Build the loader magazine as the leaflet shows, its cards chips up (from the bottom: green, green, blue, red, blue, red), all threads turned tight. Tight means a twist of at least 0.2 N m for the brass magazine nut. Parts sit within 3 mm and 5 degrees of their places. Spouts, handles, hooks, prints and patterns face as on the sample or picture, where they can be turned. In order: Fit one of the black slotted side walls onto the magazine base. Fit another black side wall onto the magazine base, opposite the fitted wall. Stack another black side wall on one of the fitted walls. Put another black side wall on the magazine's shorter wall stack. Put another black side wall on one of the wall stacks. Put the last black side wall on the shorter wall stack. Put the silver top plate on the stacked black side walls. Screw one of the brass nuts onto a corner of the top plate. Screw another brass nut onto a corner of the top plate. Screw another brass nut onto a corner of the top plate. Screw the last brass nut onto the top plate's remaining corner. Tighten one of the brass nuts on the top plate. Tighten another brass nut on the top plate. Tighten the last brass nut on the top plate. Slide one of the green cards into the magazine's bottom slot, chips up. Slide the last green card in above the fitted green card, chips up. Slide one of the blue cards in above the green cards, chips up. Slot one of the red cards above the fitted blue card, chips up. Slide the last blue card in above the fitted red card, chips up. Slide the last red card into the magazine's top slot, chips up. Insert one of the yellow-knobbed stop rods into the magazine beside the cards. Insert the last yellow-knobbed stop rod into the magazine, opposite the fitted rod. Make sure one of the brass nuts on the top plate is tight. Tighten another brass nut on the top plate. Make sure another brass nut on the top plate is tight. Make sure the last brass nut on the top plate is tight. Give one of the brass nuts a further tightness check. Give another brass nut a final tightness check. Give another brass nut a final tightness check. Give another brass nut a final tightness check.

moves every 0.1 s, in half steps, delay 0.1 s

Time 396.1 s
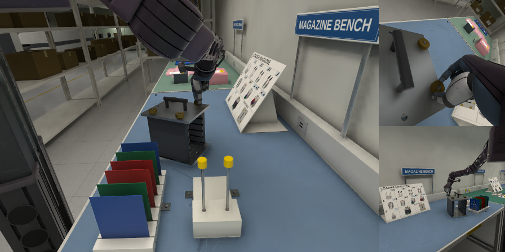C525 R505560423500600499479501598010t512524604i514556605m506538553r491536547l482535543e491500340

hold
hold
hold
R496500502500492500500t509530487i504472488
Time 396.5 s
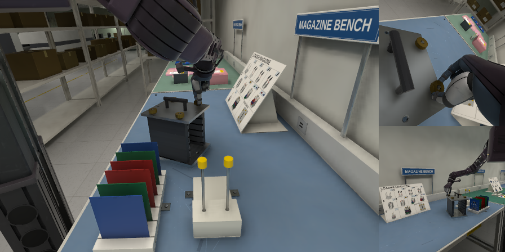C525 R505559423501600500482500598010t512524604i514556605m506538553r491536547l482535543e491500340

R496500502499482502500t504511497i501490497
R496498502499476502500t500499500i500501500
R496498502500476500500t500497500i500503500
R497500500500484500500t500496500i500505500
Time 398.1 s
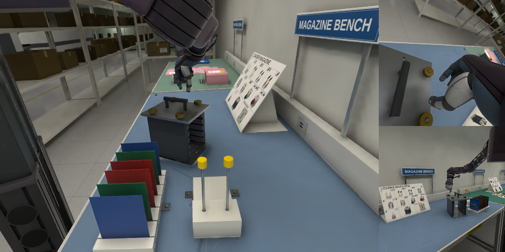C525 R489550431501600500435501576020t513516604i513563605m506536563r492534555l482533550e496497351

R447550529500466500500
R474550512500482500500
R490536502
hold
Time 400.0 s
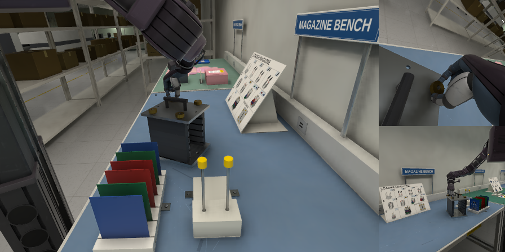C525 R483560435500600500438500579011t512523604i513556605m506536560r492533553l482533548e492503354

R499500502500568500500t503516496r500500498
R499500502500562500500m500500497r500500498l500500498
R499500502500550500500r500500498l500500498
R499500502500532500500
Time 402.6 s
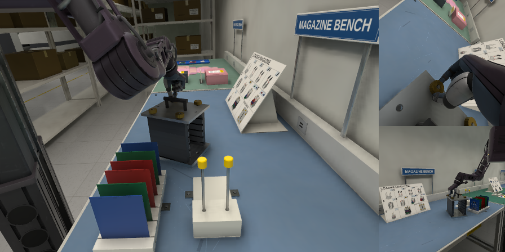C525 R483560435500600500532500595009t510524604i513555605m506537552r491536547l482535543e472517346

hold
R495500503500510500500
R495500503500520500500
R495500503500526500500
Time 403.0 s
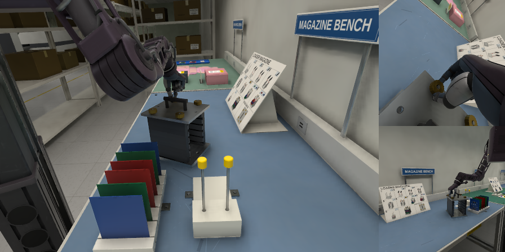C525 R483560435500600500538500592009t510524604i513555605m506537552r491536547l482535542e470518346

R495500503500526500500
R495500503500518500500t511536481i507466482
hold
hold
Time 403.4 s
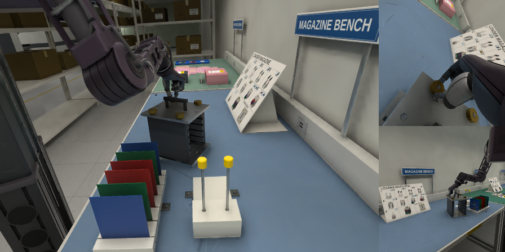C525 R483560435500600500549500587009t509524604i513555605m506537552r491536547l482535542e466520347

hold
R496500505500490500500t513536481i507466482
R496500505500478500500
R496500505500470500500
R496500505500470500500
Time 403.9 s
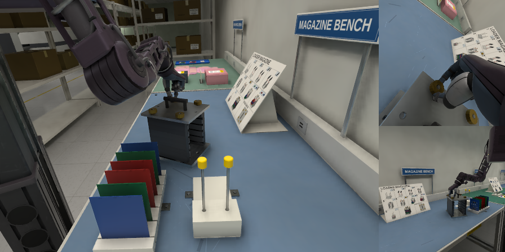C525 R483560435501600500541500591009t511524604i513555605m506537552r491536547l482535542e469518347

R495500503500478500500
hold
hold
hold
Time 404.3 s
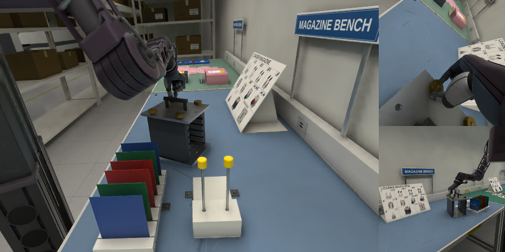C525 R483560435501600500530500595009t514524604i513555605m506537552r491536547l482535542e472517346

R496500502500500500500
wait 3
Rt504524491i504478492
Rt501504499i501496499
Rt500498500i500502500
Rt500496500i499503500
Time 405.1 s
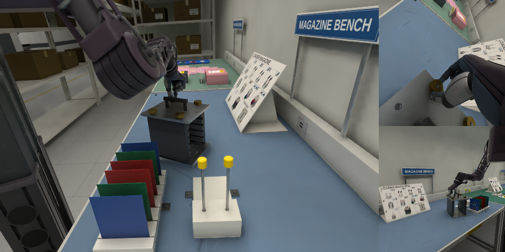C525 R483560435501600500530500595012t514522604i513557605m506537552r491536547l482535542e472516346

Rt501492500i500506500m500500502r500499501l500499501
Rt500493500i500506500m500500505l500499503
Rt499496500i500503500m500500506r500499505l500499505
Rt498500500i500499500m500500505r500499504l500499504
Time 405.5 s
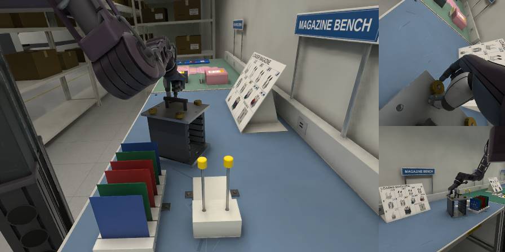C525 R483560435501600500530500595022t514515604i512563605m506537557r492535549l482534545e472517346

Ri500499500m499500504
Ri500499500m499499504r500498503l500500501
Rr500499503l501500501
Rr500500502l501500501
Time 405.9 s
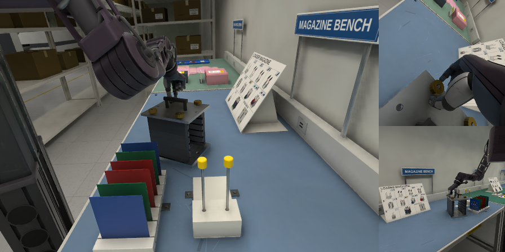C525 R483560435501600500530500595020t513516604i513562605m505536562r492533553l482533548e472517346

Rr500500501l500500501
Rr500500501l500500501
R497500503500484500500l500500501
R496500505499460502500r500501501
R496500505499428502500l500500501
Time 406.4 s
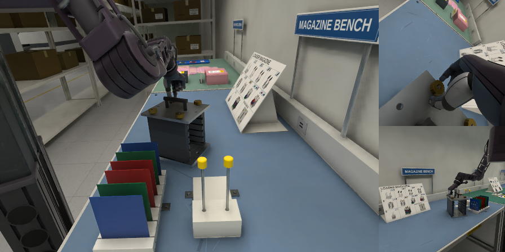C525 R482560435501600500520500598020t513516604i513562605m505536562r492533555l482533549e475515346

R499500502499404502500
R502498501500406500500
R502498501502424501500
R499498502502454501500
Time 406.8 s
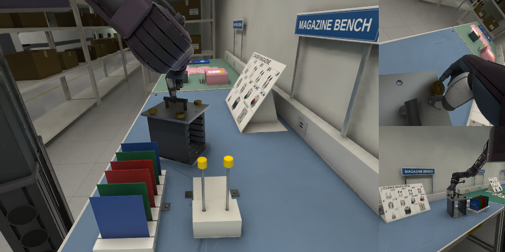C525 R483560435501600500464501593020t513516604i513562605m505536562r492534555l482533550e489505349

hold
R496498502500494500500
R497500500
hold
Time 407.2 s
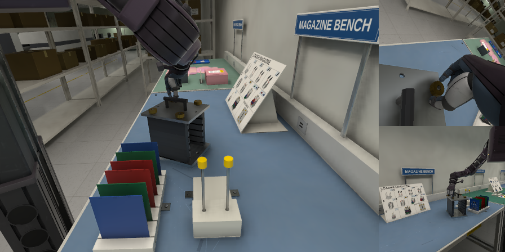C525 R482559435500600500456500590020t513516604i513562605m505536562r492534555l482533550e491503351

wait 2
Rt500503500i500497500
R497500500498500499500t500505500i500496500
Ri500496500
Rt500504500i500496500
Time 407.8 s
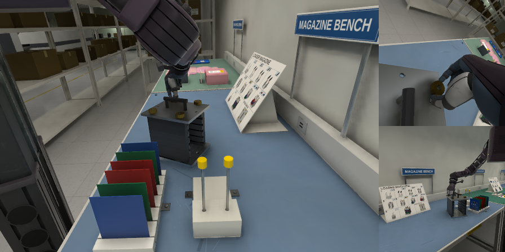C525 R483560435501600500456501590015t513520604i513559605m505536562r492534555l482533550e491503351

Rt500504500i500496500
R499498502500502500500t500504500i500495500
R499498502500510500500t500503499i500496499
R499500502500518500500t501511497i502489497m500500498r500500498l501500498
R499500502500524500500t502519494i503481494m500500497
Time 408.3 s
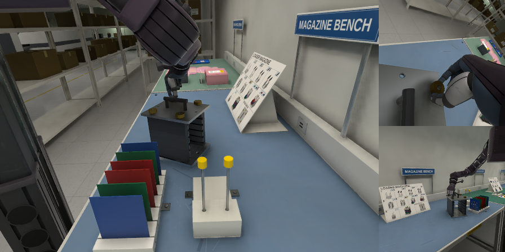C525 R483559435501600500459501591012t513522604i513557605m505536562r492534555l482533550e490504350

R499500502500526500500t502520493i503481493r500500497
R499498502500518500500t503521493i502480493m501500497l500500498
Rr500500498
Rm500500497r500500498l500500498
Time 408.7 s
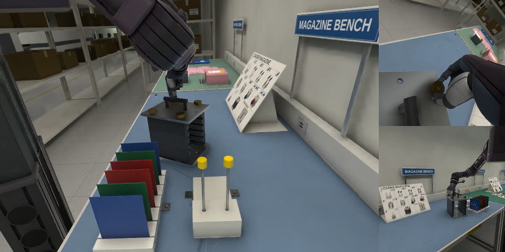C525 R482560435500600500472500596010t511523604i513556605m505536558r492534552l482533547e488505348

Rt506520493r500500498l501501498
hold
Rt507530487i505472487m500500498r500500498l500500498
Rt508536482i507466482r500500498l500500498
R499500502500504500500t508537481i507465481m500501498r500501498
R499500502500510500500l500501499
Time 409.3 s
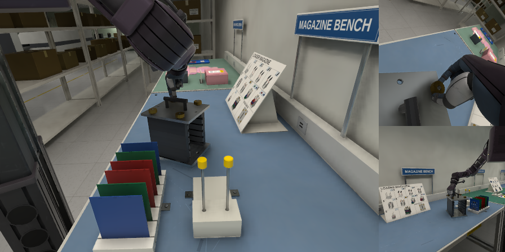C525 R482560435500600500472500596009t511524604i513556605m505536555r492534549l482534544e488505348

R499500502500514500500m500501499
R499498502500516500500
R500498503500514500500t510537481m500501499r499501499
hold
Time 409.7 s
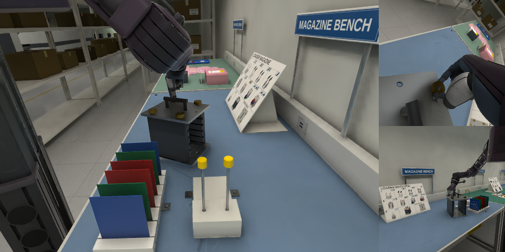C525 R482560435500600500480500598010t509524604i513556605m505537553r492535548l482535543e486507347

hold
hold
R500500503498506499500
R499500502498514499500
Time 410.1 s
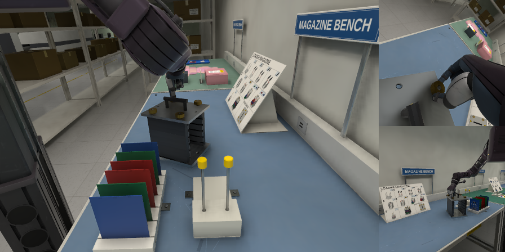C525 R482560435500600500482500598010t510524604i513556605m505538553r491535547l482535543e486507347

R499500502500518500500
R499500502500518500500t511537480r500501499
hold
hold
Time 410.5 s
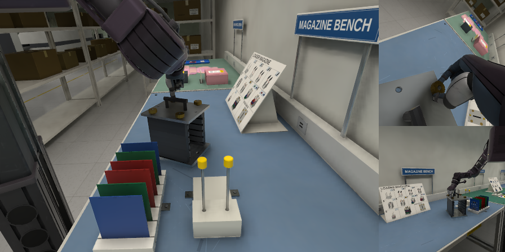C525 R482560435500600500492500600010t509524604i513556605m505538553r491536547l482535543e484509346

hold
R500498503500506500500
R500498503500512500500
R500500503500514500500t513537480
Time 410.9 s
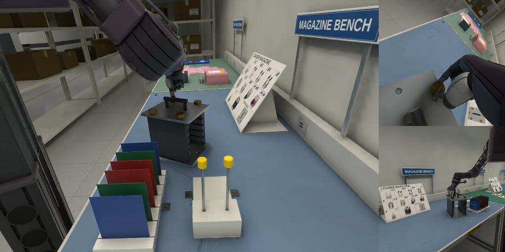C525 R482560435500600499494501600010t510524604i513556605m505538553r491536547l482535543e483509346

R499500502500514500500
hold
hold
hold
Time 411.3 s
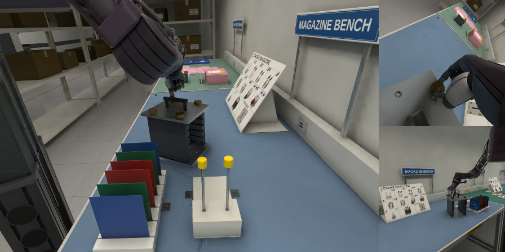C525 R482560435500600500501500600010t511524604i513556605m505538553r491536547l482535543e482510346

R499500502498506499500
R499500502498508499500
R499500502500510500500
R499500502500510500500
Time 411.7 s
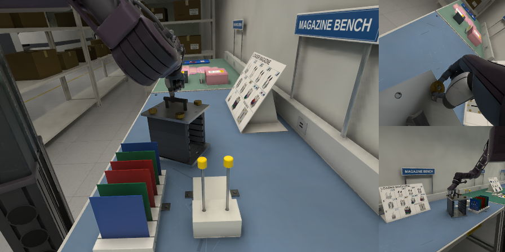C525 R482560435500600499504501600010t511524604i513556605m505538553r491536547l482535543e481511346

hold
hold
hold
R499500502500504500500
R499500502500506500500
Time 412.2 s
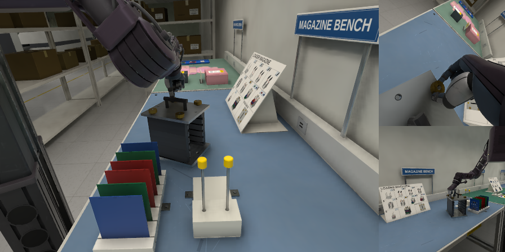C525 R482560435500600499507501600010t511524604i513556605m505538553r491536547l482535543e480512346

R499500502500508500500
hold
R499500502500506500500t513538480
hold
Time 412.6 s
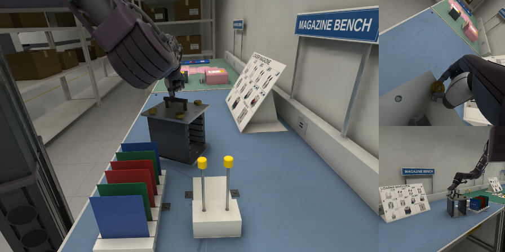C525 R482560435500600500510501599010t511524604i514556605m505538553r491536547l482535543e479512346

hold
hold
R499500502500492500500t507521493i502481493
R499500502500482500500t499500500i500499500
R499500502498476499500t500498500i500502500
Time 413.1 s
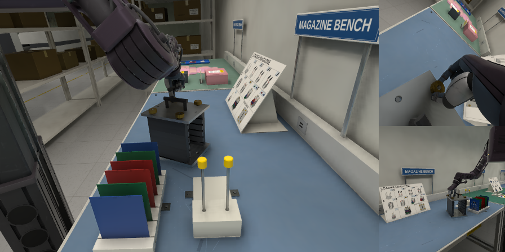C525 R482560435500600500507500600011t512523604i513556605m505538553r491536547l482535543e481511346

R499500502500476500500t501496500i501504500
R499500502500484500500t501492500i500506500m500499502r500500501l500500501
R499500502500492500500t501493500i500506500m500500505r500497503l500499503
Rt500497500i499502500m500500505r500499504
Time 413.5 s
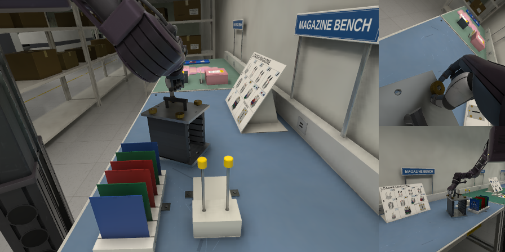C525 R483560435500600499494501600020t512517604i513562605m505537554r491536547l482535544e483509346

R499498502t500501500m500500505r500499503l500499504
Rm500499504r500500505
R499490502m500499504l500500502
R499478502r500500504
